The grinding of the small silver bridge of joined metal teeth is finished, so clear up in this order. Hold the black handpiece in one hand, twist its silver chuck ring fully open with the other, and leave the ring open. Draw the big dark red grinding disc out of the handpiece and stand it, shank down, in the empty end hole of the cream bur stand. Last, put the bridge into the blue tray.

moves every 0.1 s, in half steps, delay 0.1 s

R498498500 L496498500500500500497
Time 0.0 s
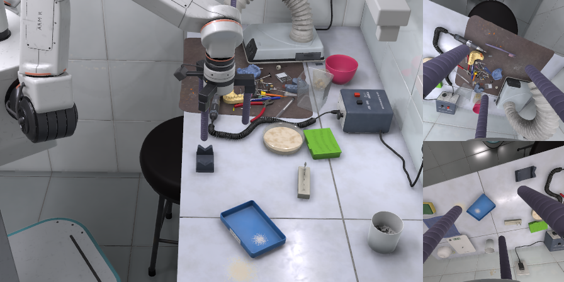C540 R508724534500600500444500583116e417626555 L503727665500600500444500583116e407650648

L498502494500496500500
L500510484500492500491
L502524468500484498500
L505538452502476498490
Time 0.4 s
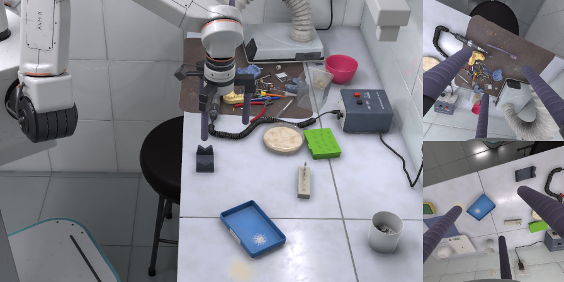C540 R508724534500600500444500583116e418626554 L504729663500600500440500580105e407650647

L505548440502470498500
L507554434502466498491e518514480
L507558434502466500500e520522502
L507562438500466498491e522526508
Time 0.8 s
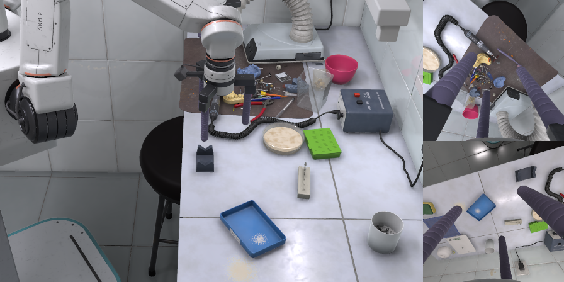C540 R508724534500600500444500583116e418626555 L506741649500600502423499564086e410650640

L507564440500464498500e524526498
L505564442502466498491e528530496
L505568446502466498500e528536504
R496498500 L503572452502466498492e530544510
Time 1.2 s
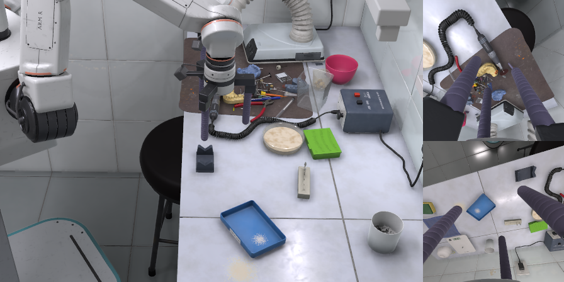C540 R508724534500600500444500583116e418626555 L508756636501600504409499541067e415656640

L502574462500466498500e530546510
L502572470500468498497e530546510
L500558480502474498500e524540512
L498540490500482498500e516532516
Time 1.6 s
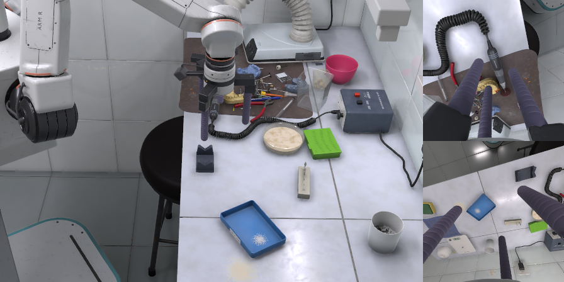C540 R508724534500600500444500583116e417626555 L509772628500600505401499517056e421665641

L498520498500492498500e508522514
hold
L498498500
hold
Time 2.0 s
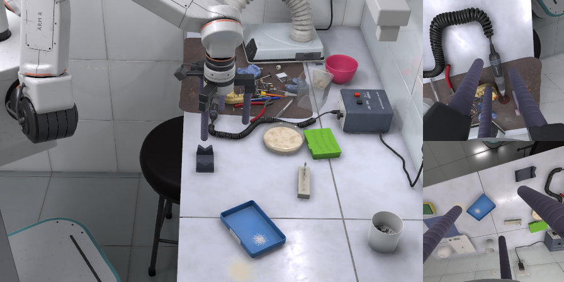C540 R508724534500600500444500583116e417627555 L509777627501600505401500511056e423669644

hold
hold
L496496500
L494496502
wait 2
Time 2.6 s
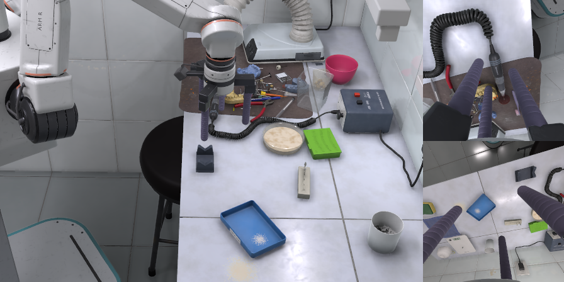C540 R508724534500600500444500583116e417626555 L509777627501600505401500511056e423668644

hold
L498504500
L498514500
L498528502
L498538502498498500500
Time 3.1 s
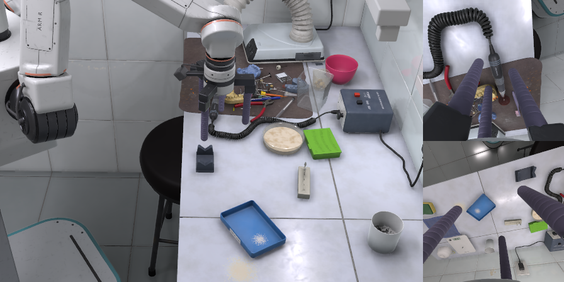C540 R508724534500600500444500583116e417627555 L509778627501600505401500511056e423669644

L498536502
L498528502
L496518500
L496508500
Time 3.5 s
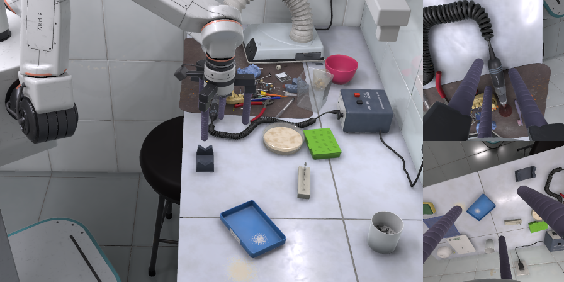C540 R508724534500600500444500583116e417626555 L509786628500600504401500510056e425673644

hold
L498500502
L498498502500502500460
L498498500500500500460
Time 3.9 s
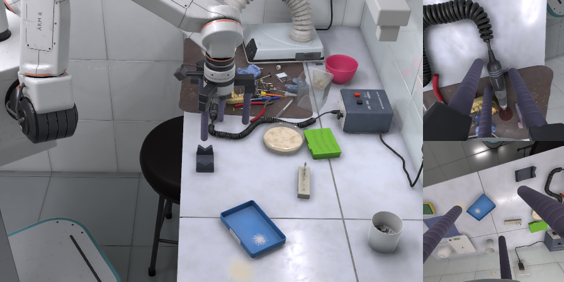C540 R508724534500600500444500583116e417626555 L509788628500600504401500510056e426674644

L498498500500500500460
L498498500500500500460
L498498500500500500490
L496498500500500500490
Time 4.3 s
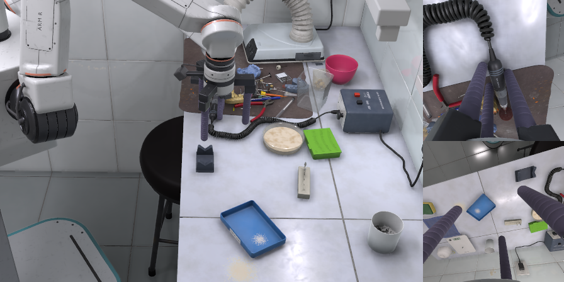C540 R508724534500600500444500583116e417626555 L509788628500600504401500511039e426674644

L496498500500500498490
hold
L498498502500500500500
hold
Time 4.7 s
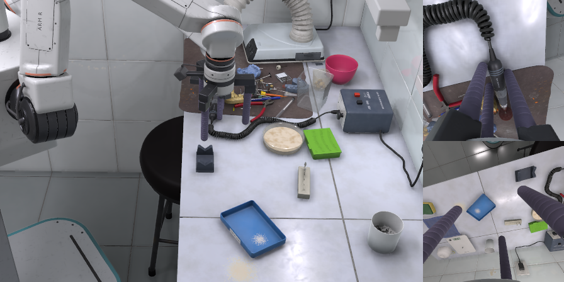C540 R508724534500600500444500583116e417626555 L509788627501600504401500511039e425674643

hold
hold
R500498508 L498490500e502504508
R504498518498502500494 L498482500
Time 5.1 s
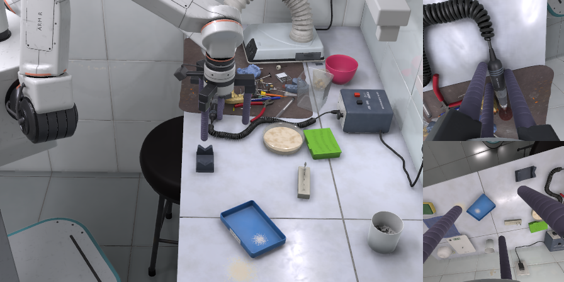C540 R508724534500600500444500583116e417626555 L509788628500600504401500511039e426674644

R508498530496502500500 L498472502504504496500
R509500540494502500490e510508514 L498464502508508492500
R509498548494504500500e510502498 L498456502514512488500e484470490
R509494550494504500495e510500500 L500458502518516486500e482470494
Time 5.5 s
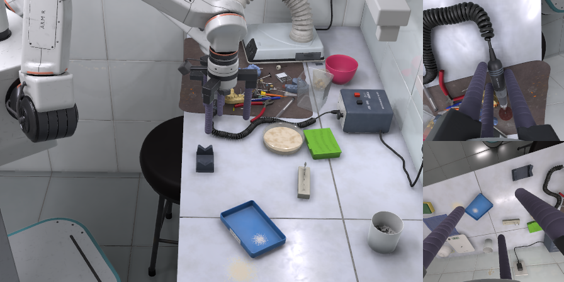C540 R510724540499600497445502584106e418627558 L509783628504600507401503514039e424670643

R507492552494504500500e510502506 L500462500522518484500e482468492
R505494554494504500495e508502506 L500464500522520482500e482468490
R501492554492504500500e506506512 L498464496522520480500e480468488
R499490554492504500495e506506512 L496464494522520480500e480468486
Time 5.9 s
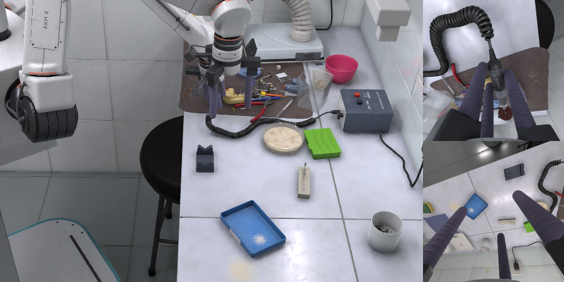C540 R512723552499600492448507585096e419628558 L510775628517596521405511529039e419662641

R495488554494504500500e508504506 L494466490522520482500e480472484
R495488548496502500500e510500500 L494468490520518484500e484476488
R496492530498502500500e510500500 L496480492512512490500e494494508
Re508502500 L498492498504504496500e506514530
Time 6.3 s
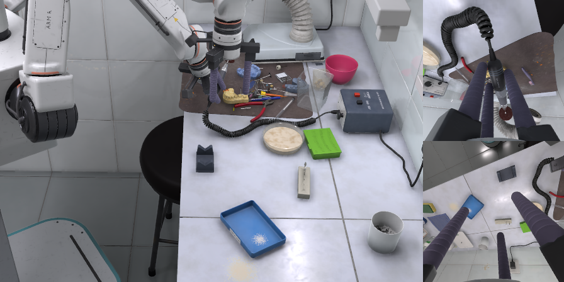C540 R512721563499599486451511586091e419628560 L509768626534588533412517545039e414654638

R498500502500500500500 Le509524542
Le509526544
Le509526542
R496494506500500500495 L496492498504502496500e508522536
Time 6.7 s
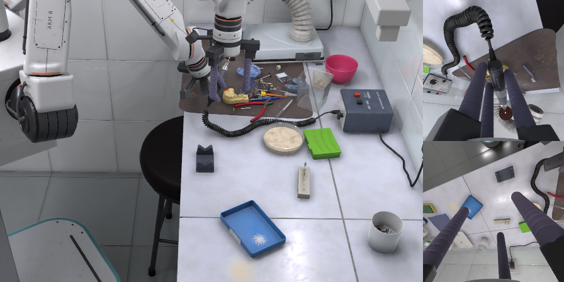C540 R512721565498599486451512586091e419628560 L510767626536587534413518547039e415658645

R494490526496502500500e508500500 L494482492512510490500e500504516
R491488546494504500490e512500496 L492474486520518484500e490484488
R489486552492504500500e516500490 L490468482522520480500
R487484552492504500495e522498486 L490470480522520480500
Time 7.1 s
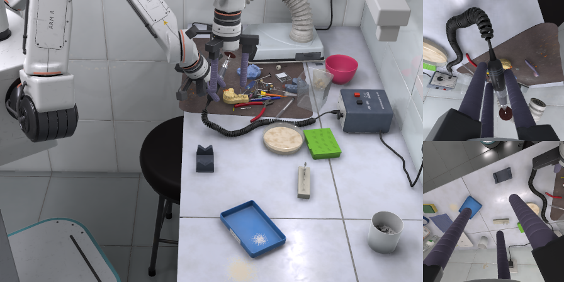C540 R511720570498599483452514587081e420628559 L509764624544581538418519555039e414658648

R487484552494504500500e526498484 L490474478522520482500
R487484552494504500495e526500492 L490476478522520482500
R485484554494504500500e524504502 L488478476522520482500
R485484554494504500495e526506508 L486478476522520482500e498494478
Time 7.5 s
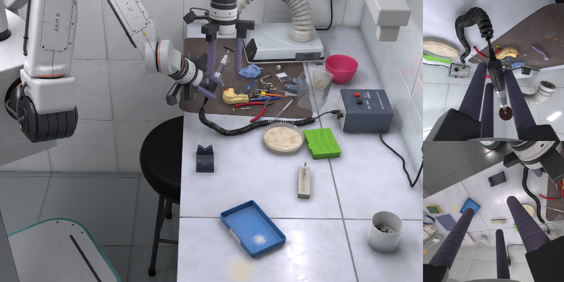C540 R509717582498597478455519587071e424628556 L508759619561567542431519570039e411652639

R485486554494504500500e528508508 L486478476522520480500e506506498
R485486554494504502495e530510510 L488480474522520480500e510512504
R485488554492504502500e532512512 L486482472522520482500e514516504
R485488552492504500495e534514514 L486482472522520482500e516518506
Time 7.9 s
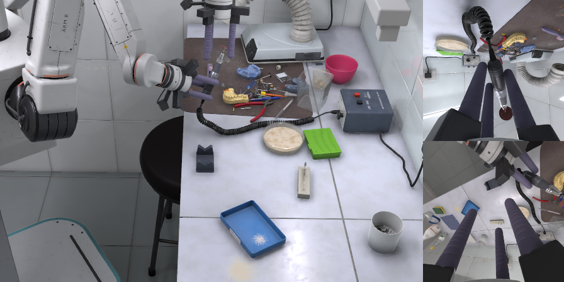C540 R506714594496596473458523588061e428629558 L505755613576550542445514583039e411651637

R485490552494504500500e534514516 L486482472522520480500e518522506
R485492554494504500495e536518518 L484484470522520480500e520526508
R487496552494504500500e532522526 L486486472522520482500e522528510
R487502548494504502496e532524528 L488488476518516484500e520528512
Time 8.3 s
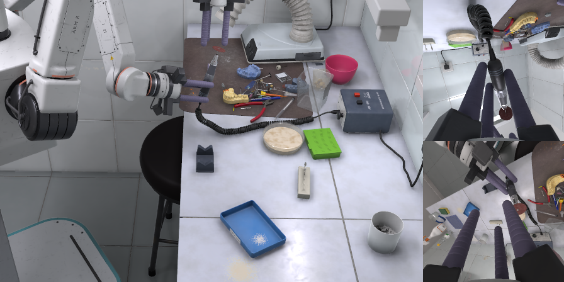C540 R503712605496594467460529587051e435632561 L503751607588532536461505592039e415656638

R489510542494502502500e536522522 L490490482512512488500e516522510
R492514530494502500500e534520516 L492492488508508492500e510516508
R494512516
R494508508500502500500
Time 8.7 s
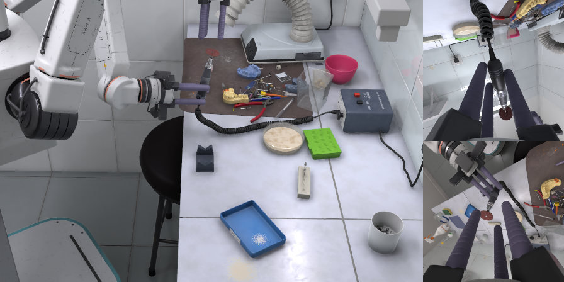C540 R502714615494593462462533587047e441636566 L501749602593520530470498595039e418660640

R494504502500502500500
hold
hold
hold
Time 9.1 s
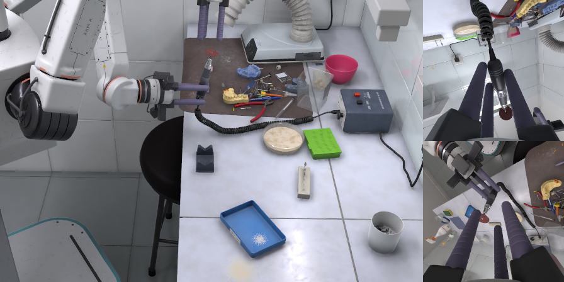C540 R501715616494592462463533587047e441637567 L501749602593520529470498595039e418660640

R498498500
R498502498
R496512494
R494528488
R492548478
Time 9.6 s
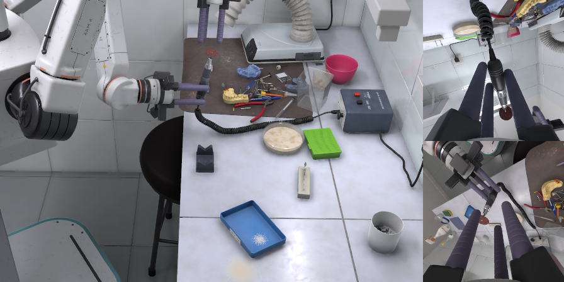C540 R501718615494592462463533587047e441637567 L501749602593520530470498595039e418660640

R492564472498500500500
R492572470
R490570470
R490558474
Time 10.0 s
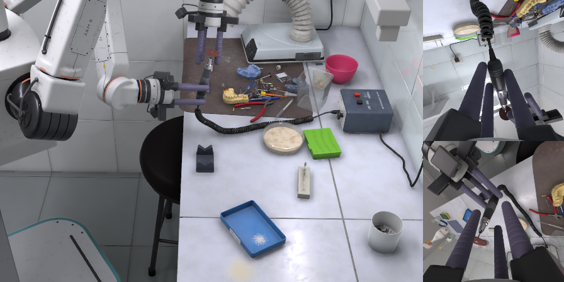C540 R500733609493592461463534587047e442637566 L501749602593520530470498595039e418660640

R494542482500498498500
R496524490
R496512494
hold
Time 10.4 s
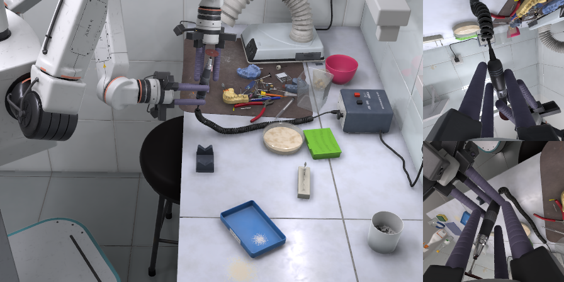C540 R499741605494592461463534586047e442637566 L501749602593520530470498595039e418660640

hold
R496496500500500500478
hold
hold
hold
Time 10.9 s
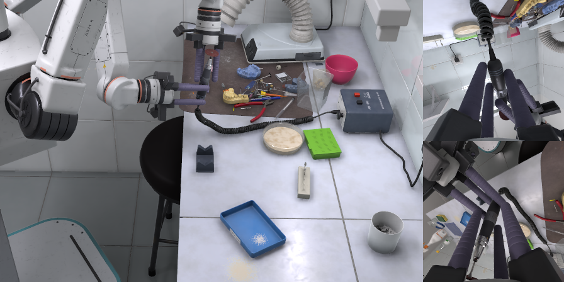C540 R499742605494592461463534586033e442637566 L501749602593520530470498595038e418660640

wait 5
R494496502
hold
L498498500
R496498500
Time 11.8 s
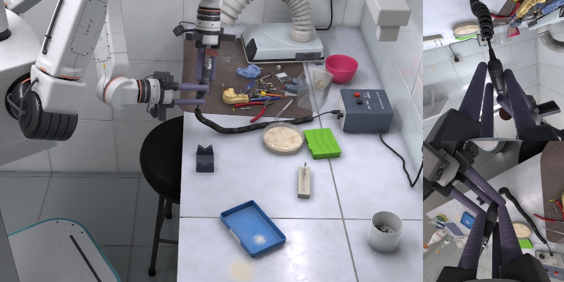C540 R499742605495592461463534586028e442637566 L501749602593520530470498595038e418660640

R496498500500500500489
R496498500500498500500e510502496
R496496500502492500500
R496496500504482502500
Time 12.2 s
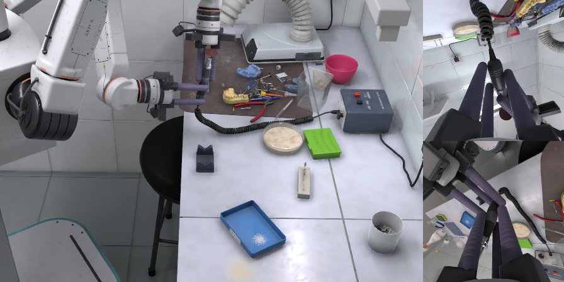C540 R499742605495592461461534586028e442637566 L501749602593519530470498595038e418660640

R494496500506472502500
R494496498506466502500
R494496498506462502500
R496496498506460502500
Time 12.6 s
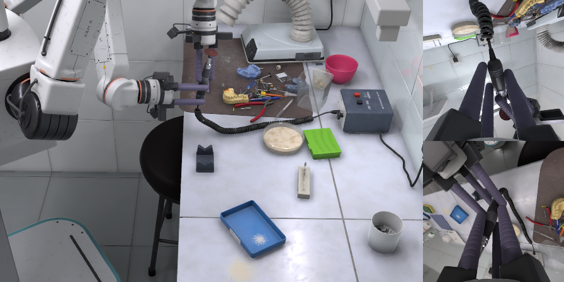C540 R499742605502594465445530578028e442634561 L501749602593519531468498595038e418660639

R496496498508460502500
R494496498508460502500
R494498498506460502500
R494496500506462502500
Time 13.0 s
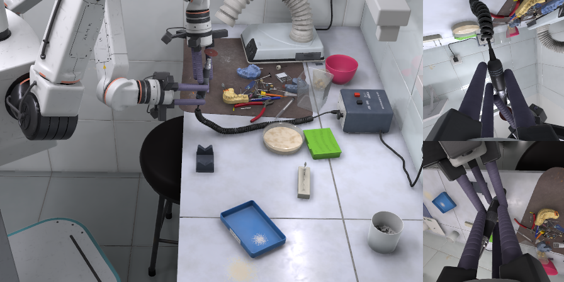C540 R498741604510595472424525560028e442631553 L501749602593519530469498595038e418660639

R494496500506462502500
R494496500508464502500e521498454
R494496498508464502500
R496496496508460502500
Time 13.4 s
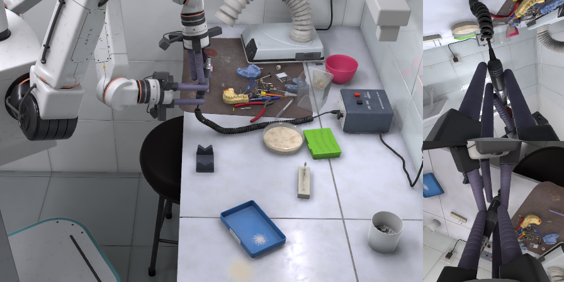C540 R498741604516597481410522539028e445630544 L501749602593519531469498595038e418660639

R496496498506460502500
R496498498506460502500
R494498500508460500500
R494496498508460500500e531512444
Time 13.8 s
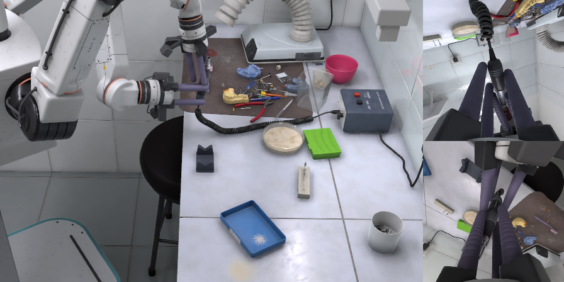C540 R498741604518598491403519513028e449630534 L501749602593519531469498595038e418660639

R494496498508462500500
R494496500506472502500
R496498500504482502500
R496498500502486500500
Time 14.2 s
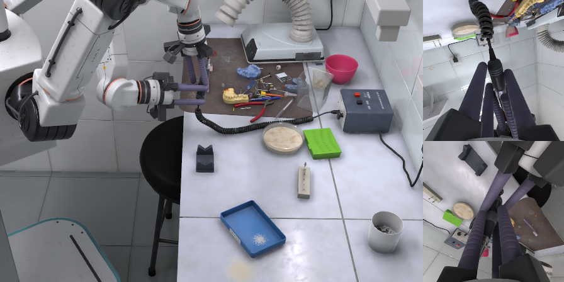C540 R498741603519598499402519492027e454632523 L501749602593519532468497595038e418660639

hold
R494496500
hold
R494498500500496502500
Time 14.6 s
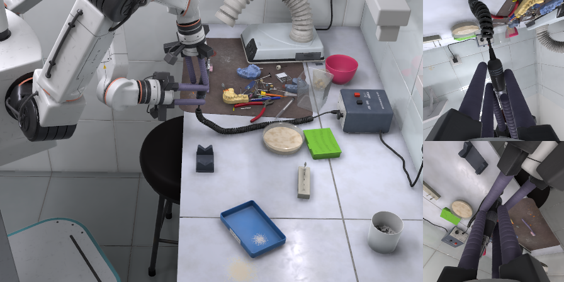C540 R498741603520598500403520489027e454632522 L501749602593520532468498595038e418660639

hold
R496496500
R496498500500500500500
hold
hold
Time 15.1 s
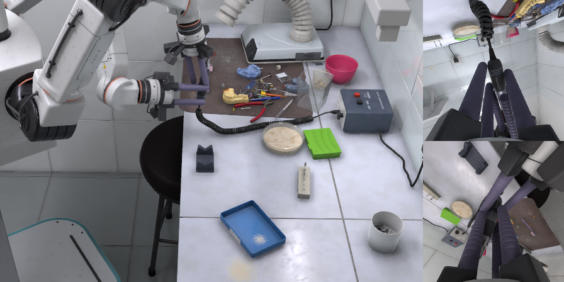C540 R498741603520598500403520490027e454632522 L501749602593520531469498595038e418660640

hold
R498498500500500500500
hold
hold
hold
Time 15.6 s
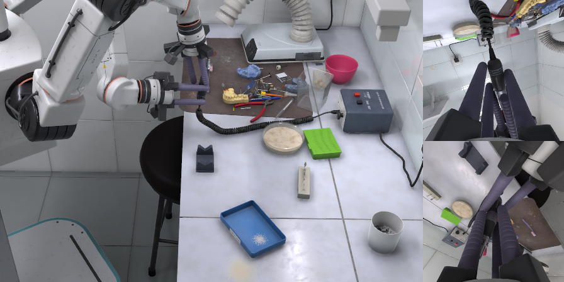C540 R498741603520598500402520490027e454632522 L501749602593520530470498595038e418660640

R496498500500500500532
hold
hold
hold
hold
